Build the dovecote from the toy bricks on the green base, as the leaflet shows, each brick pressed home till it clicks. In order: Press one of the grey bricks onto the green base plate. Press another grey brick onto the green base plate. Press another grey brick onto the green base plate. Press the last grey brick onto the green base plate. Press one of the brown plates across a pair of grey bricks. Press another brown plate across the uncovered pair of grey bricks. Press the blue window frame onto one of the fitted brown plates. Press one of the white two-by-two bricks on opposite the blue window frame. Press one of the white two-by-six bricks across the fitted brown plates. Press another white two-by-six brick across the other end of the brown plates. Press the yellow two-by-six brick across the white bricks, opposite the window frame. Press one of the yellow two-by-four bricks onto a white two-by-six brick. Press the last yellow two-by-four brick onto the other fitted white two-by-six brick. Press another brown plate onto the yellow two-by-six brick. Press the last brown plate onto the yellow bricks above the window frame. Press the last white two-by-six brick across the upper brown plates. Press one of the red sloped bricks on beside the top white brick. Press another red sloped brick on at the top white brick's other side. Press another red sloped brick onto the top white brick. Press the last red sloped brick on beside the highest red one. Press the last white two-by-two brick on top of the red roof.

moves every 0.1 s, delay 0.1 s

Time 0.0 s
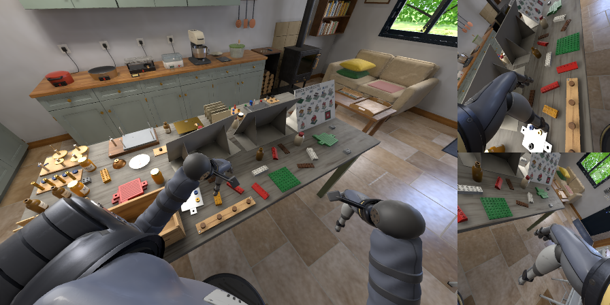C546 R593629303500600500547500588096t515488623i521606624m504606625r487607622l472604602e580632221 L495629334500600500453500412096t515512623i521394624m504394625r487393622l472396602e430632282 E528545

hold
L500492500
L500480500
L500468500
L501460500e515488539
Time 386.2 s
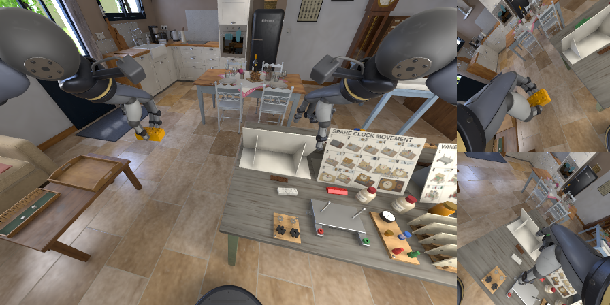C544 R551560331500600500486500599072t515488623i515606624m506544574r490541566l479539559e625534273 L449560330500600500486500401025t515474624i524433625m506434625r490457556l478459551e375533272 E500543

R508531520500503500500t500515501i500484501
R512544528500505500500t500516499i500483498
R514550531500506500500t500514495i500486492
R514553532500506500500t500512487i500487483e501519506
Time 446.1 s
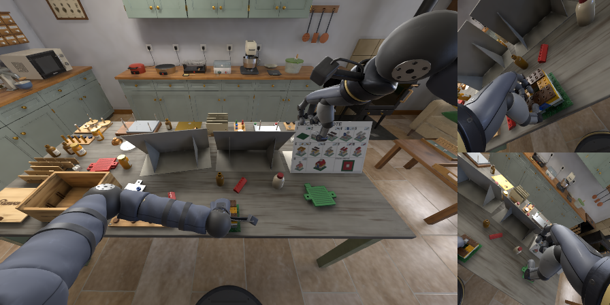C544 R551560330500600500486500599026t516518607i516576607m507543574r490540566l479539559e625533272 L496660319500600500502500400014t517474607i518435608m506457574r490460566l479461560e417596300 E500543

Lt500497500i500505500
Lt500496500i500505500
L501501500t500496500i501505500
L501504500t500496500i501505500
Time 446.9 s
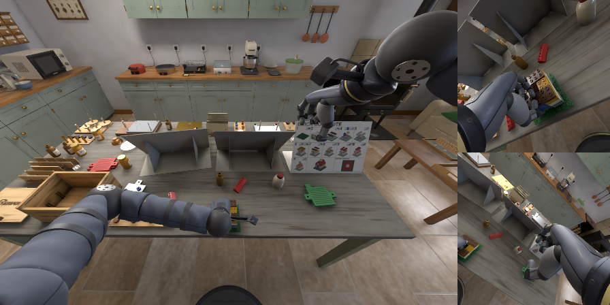C543 R551560330500600500486500599026t516518607i516576607m507543574r490540566l479539559e626533273 L497661320501600501502500400000t517466606i519446607m506457574r490460566l479461560e418597300 E500543

L499517498t500498501
L499520498t500497502
L499523498
Lt501498502
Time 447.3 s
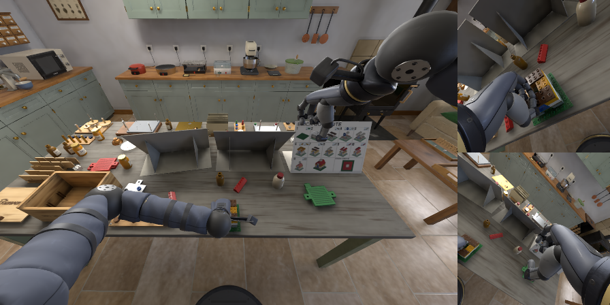C543 R551560330500600500486500599026t516518607i516576607m507543574r490540566l479539559e626533273 L497662321502600502502502400000t517462604i520450604m506457574r490460566l479461560e418597301 E500543

hold
L498515497t501498503
L498510497i499497504
L498504497i499496504
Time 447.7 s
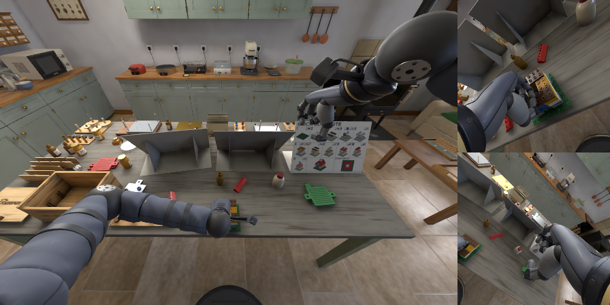C543 R551560330500600500486500599026t516518607i516576607m507543574r490540566l479539559e626533273 L497662320502600501502501400000t517461604i520449604m506457574r490460566l479461560e418597300 E500543

L498500497t501498502
L498500498t500497502
Lt501498499i500501500
Lt502491494i502509496m500500497r500499498l500499498
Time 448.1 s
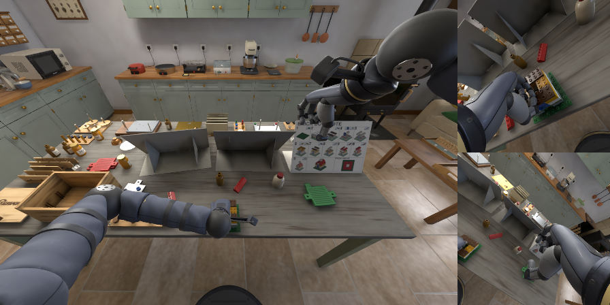C544 R551560330500600500486500599026t516518607i516576607m507543574r490540566l479539559e626533272 L497661319501600500502500400000t517459607i519447607m506456574r490460566l479461560e417597300 E500543

Lt503484489i503515491r500500497l501500497
L500501500t503483488i504516489m500500497r500500497l501500497
L500498499m500500497r500500497l501499497
L500493499i504515490l500500498e501495503
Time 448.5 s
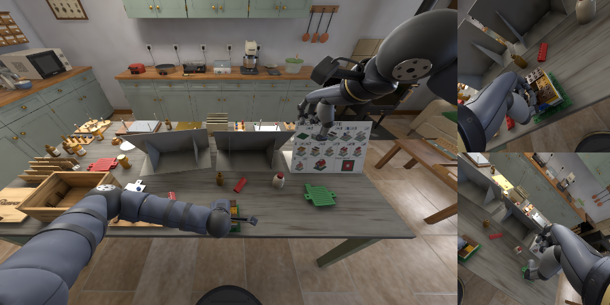C544 R551560330500600500486500599026t516518607i516576607m507543574r490540566l479539559e626533272 L496661319500600500502500400000t518458606i519448607m506456571r490460563l479461557e418597300 E500543

L498481501t502491495i502507495m500500499r500500499l501500500e497488506
L495468502500501500500t499508500i499489500m500500502r500500502l500500502e492483506
L487456503t498521501i498481501m500499503r500500504l500500504e484476505
L481449504500502500500t498522502i497477501m500500502e477470503
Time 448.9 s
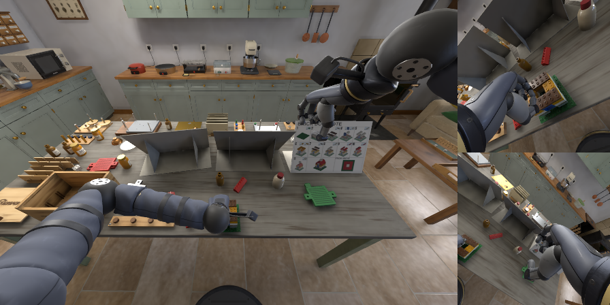C544 R551560330500600500486500599026t516518607i516576607m507543574r490540566l479539559e625533272 L494648319500600500501500400003t517465606i518439607m506456571r490460564l479460557e414589302 E500543

L476445505500503501500i498485501m500500502e472465501
L474443506500503501500t500507500m500501503r500500501e469465497
L472443507500502500500m500500502e470463493
L472444507500502500500
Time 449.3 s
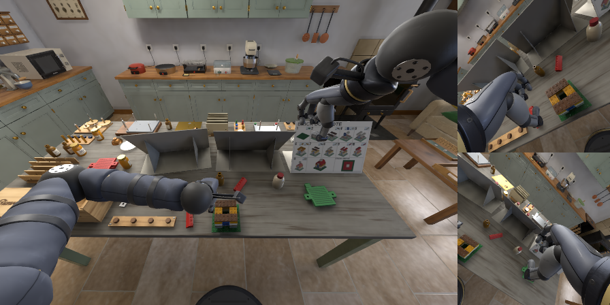C544 R551560330500600500486500599026t516518607i516576607m507543574r490540566l479539559e626533272 L483624322500600500497500400026t516481607i516425607m506457574r490460566l479461559e401574301 E500543

L472444506500503501500
L472444506499503501500
L471444507499503500500e471467479
Re501498499 L471445507500503500500e474468477
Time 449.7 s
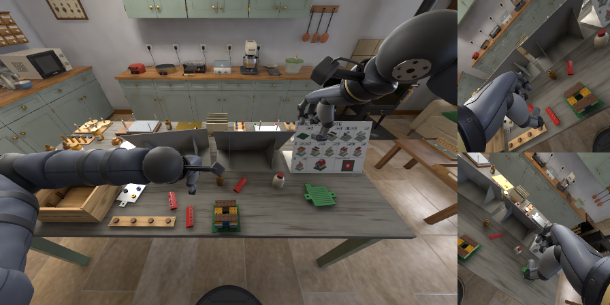C544 R551560330500600500486500599026t516518607i516576607m507543574r490540566l479539559e626533272 L471600325500600500493500400026t516482607i516424608m506456574r490460566l479461559e389560293 E500543

L470445507
L470445507500502501500
L471445507500503500500
L472447507499503500500
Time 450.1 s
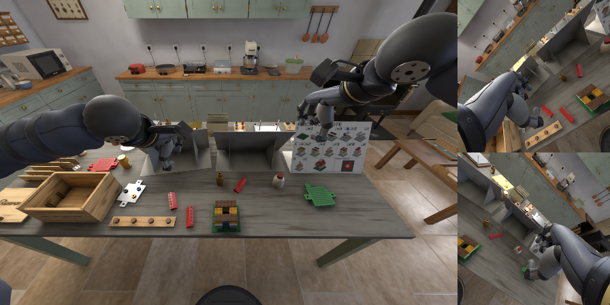C544 R551561330500600500486500599026t516518607i516576607m507543574r490540566l479539559e626533272 L458577328500600501489501401026t516482607i516424608m506456574r490460566l479461559e380550284 E500543

L474453506499502500500
L478461505500502501500
L487477503
L496492501500500500500
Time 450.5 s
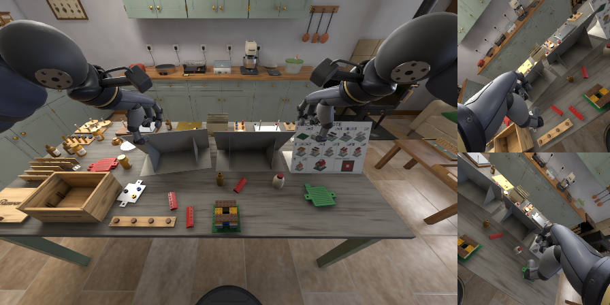C544 R551561330500600500486500599026t516518607i516576607m507543574r490540566l479539559e626533272 L450561329499600500486500401026t516482607i516424608m506456574r490460566l479461559e377546280 E500543

hold
hold
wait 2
L500501500
hold
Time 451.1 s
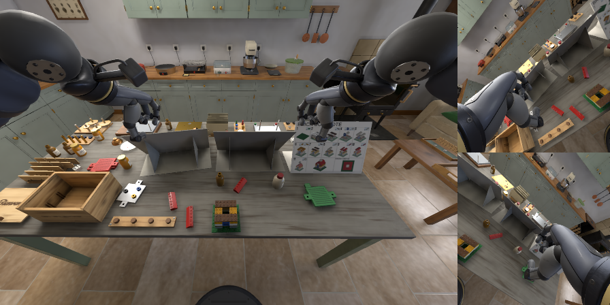C544 R551561330500600500486500599026t516518607i516576607m507543574r490540566l479539559e626533272 L449560330500600500487500401026t516482607i516424608m506456574r490460566l479461559e377546279 E500543

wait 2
B500500499
B499500494
B497500487
L501500499 B496500479
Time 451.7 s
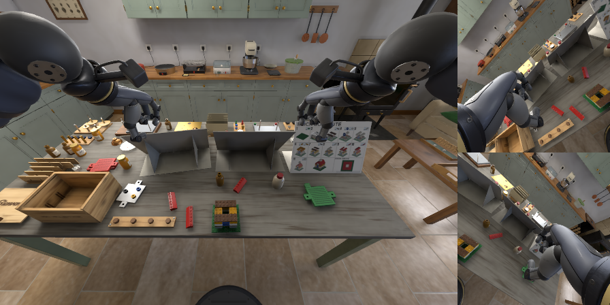C544 R551561330500600500486500599026t516518607i516576607m507543574r490540566l479539559e626533272 L449561330500600500487500401026t516482607i516424608m506456574r490460566l479461559e377546279 E500543

B495500473
R502500499 B494500466
L501500500 B492500460
L501500500 B491500454
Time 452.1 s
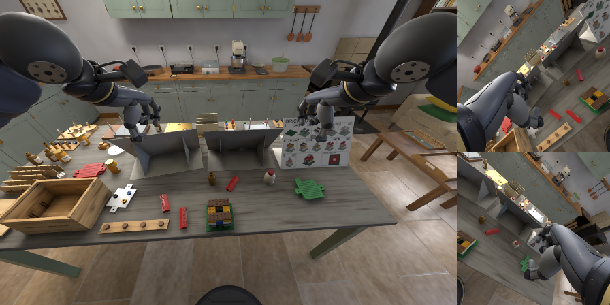C544 R552561330500600500486500599026t516518607i516576607m507543574r490540566l479539559e626533272 L449561329500600500487500401026t516482607i516424608m506456574r490460566l479461559e377546279 E500543

B490500448
B489501442
R501500499 L501499500 B487501437
B487501434
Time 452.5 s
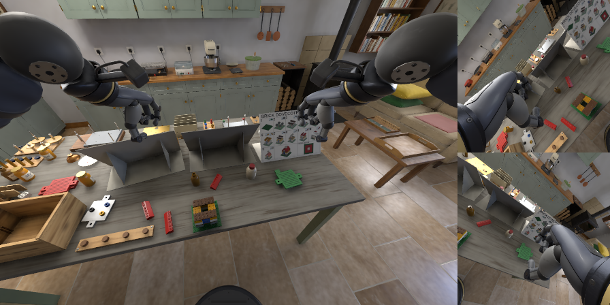C544 R552561330500600500486500599026t516518607i516576607m507543574r490540566l479539559e627533268 L450561330500600500487500401026t516482607i516424608m506456574r490460566l479461559e379546282 E500543

B486501430
R500499499 L500500499 B485501426
B485501422
B485501419
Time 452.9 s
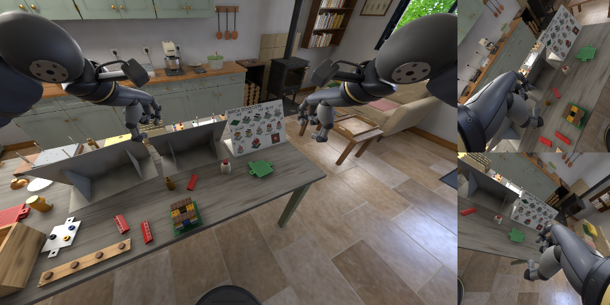C544 R552561330500600500486500599026t516518607i516576607m507543574r490540566l479539559e628533267 L450561330500600500487500401026t516482607i516424608m506456574r490460566l479461559e380545282 E500543

B484501417
R501500500 B483501416
B483501414
B483501413
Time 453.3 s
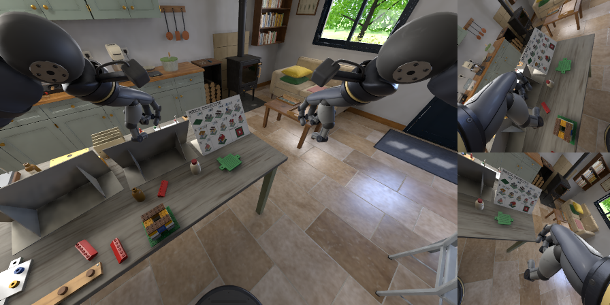C544 R552561330500600500486500599026t516518607i516576607m507543574r490540566l479539559e628534266 L450561330500600500487500401026t516482607i516424608m506456574r490460566l479461559e380545283 E500543

B483502413
B483502414
B484502416
R499500499 B484501419
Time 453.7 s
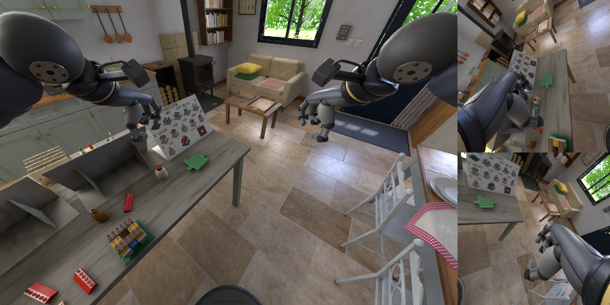C544 R552561330500600500486500599026t516518607i516576607m507543574r490540566l479539559e626534271 L450561330500600500487500401026t516482607i516424608m506456574r490460566l479461559e377545280 E500543

B484501421
B485501423
B486501425
B486501430
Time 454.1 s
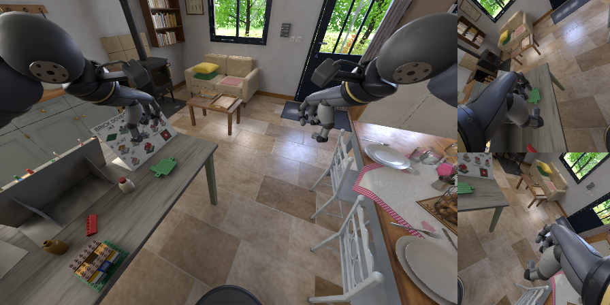C544 R552561330500600500486500599026t516518607i516576607m507543574r490540566l479539559e628534268 L450561330500600500487500401026t516482607i516424608m506456574r490460566l479461559e379545282 E500543

B487501435
B488501439
B489501444
B490501450
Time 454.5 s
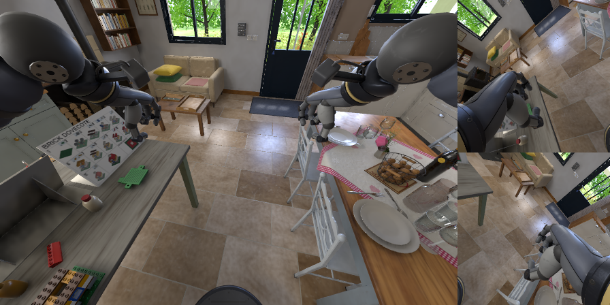C544 R552561330500600500486500599026t516518607i516576607m507543574r490540566l479539559e627534269 L450561330499600500487500401026t516482607i516424608m506456574r490460566l479461559e379545282 E500543

L499500500 B492501457
R499500501 B493501463
B494501469
B495501475
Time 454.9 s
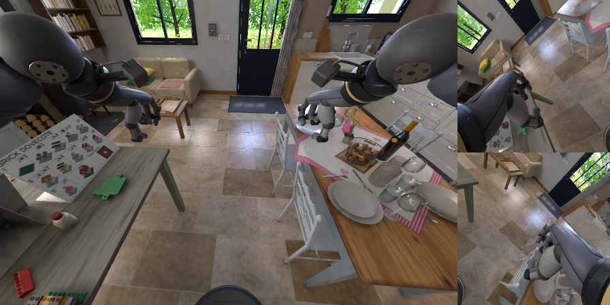C544 R552561330500600500486500599026t516518607i516576607m507543574r490540566l479539559e626534272 L450561330499600500487500401026t516482607i516424608m506456574r490460566l479461559e377546280 E500543

R499500500 L499500500 B496501481
B498501488
R498500500 L498500499
R498500501
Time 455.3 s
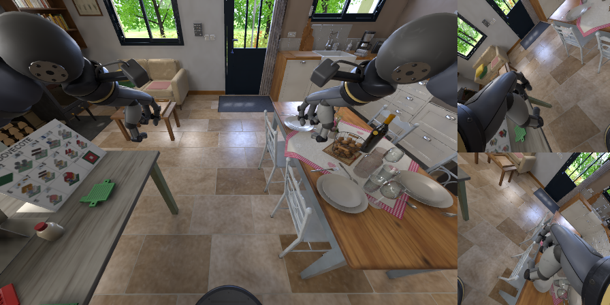C543 R552561330500600500486500599026t516518607i516576607m507543574r490540566l479539559e626533272 L449560330499600500487500401026t516482607i516424608m506456574r490460566l479461559e377546280 E500543

hold
hold
hold
hold
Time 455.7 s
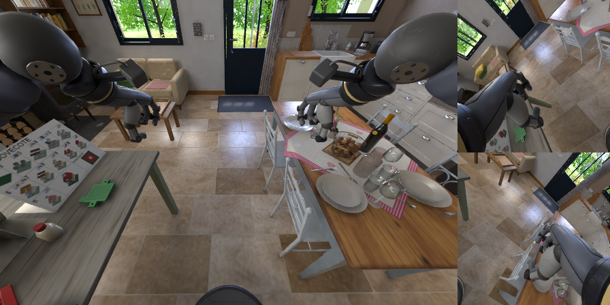C544 R551561330500600500486500599026t516518607i516576607m507543574r490540566l479539559e626533272 L449561329500600500487500401026t516482607i516424608m506456574r490460566l479461559e377546279 E500543

B501500500
B505500500
B510500500
B515500499
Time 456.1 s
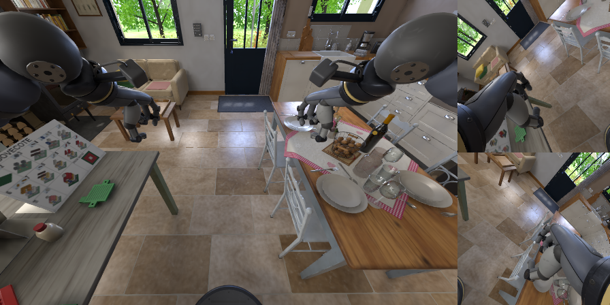C543 R551560330500600500486500599026t516518607i516576607m507543574r490540566l479539559e626533274 L449560330500600500487500401026t516482607i516424608m506456574r490460566l479461559e377546281 E500543

B520500498
B526500497
B531500497
B536500496
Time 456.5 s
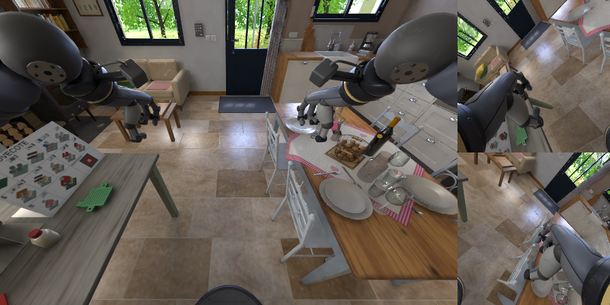C543 R551561330500600500486500599026t516518607i516576607m507543574r490540566l479539559e626533274 L449560329500600500487500401026t516482607i516424608m506456574r490460566l479461559e377546281 E500543

B541499497
B545499497
B549499499
B553499500
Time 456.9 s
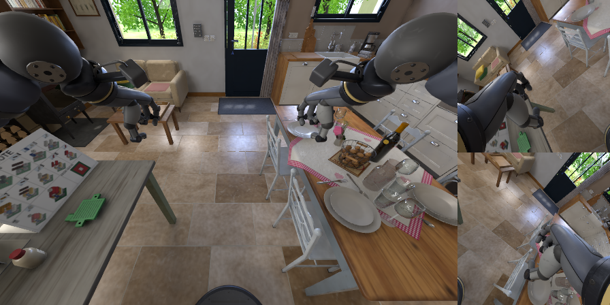C543 R551561330500600500486500599026t516518607i516576607m507543574r490540566l479539559e626533272 L449560329500600500487500401026t516482607i516424608m506456574r490460566l479461559e377546280 E500543

B557499500
B560499501
B563500502
B566500502
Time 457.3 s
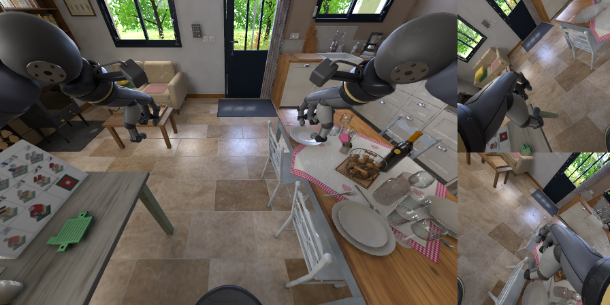C544 R551561330500600500486500599026t516518607i516576607m507543574r490540566l479539559e626533276 L449561329500600500487500401026t516482607i516424608m506456574r490460566l479461559e377546283 E500543

B569500501
B571500501
B573500502
B574500501
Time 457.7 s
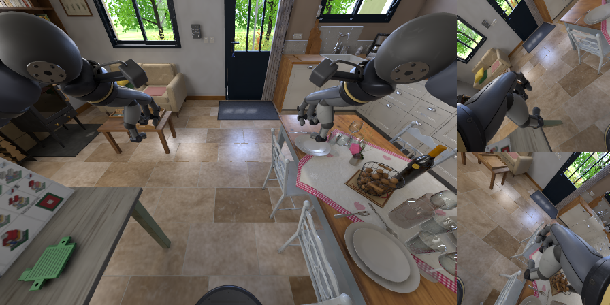C544 R551561330500600500486500599026t516518607i516576607m507543574r490540566l479539559e626533276 L449561329500600500487500401026t516482607i516424608m506456574r490460566l479461559e377546283 E500543

B575500501
B575500501
B576500501
B576500501
